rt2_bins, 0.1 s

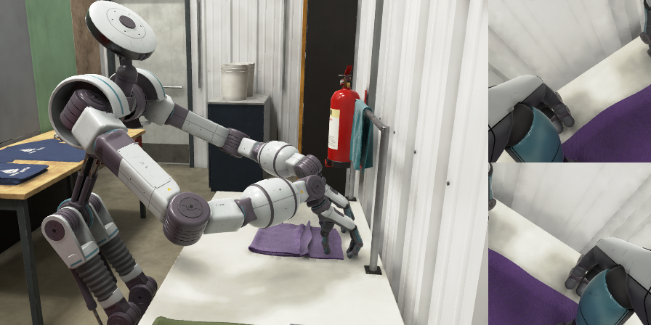R 863 -72 823, -2 1 -100, 100 2 -2, 54, tips 21 21 153, 30 95 154, 6 95 154. L 858 131 822, -3 0 -100, -100 -1 3, 54, tips 21 -21 153, 30 -95 155, 6 -95 155. Base. Camera 739 -1475 1502, -14 96 -26, 99 15 0

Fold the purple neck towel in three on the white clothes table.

0 127 128 127 128 128 128 145 128 129 128 128 127 128 128 126 128 128 128 127 128 128 128 147 128 126 128 128 130 128 128 130 128 128 128 128
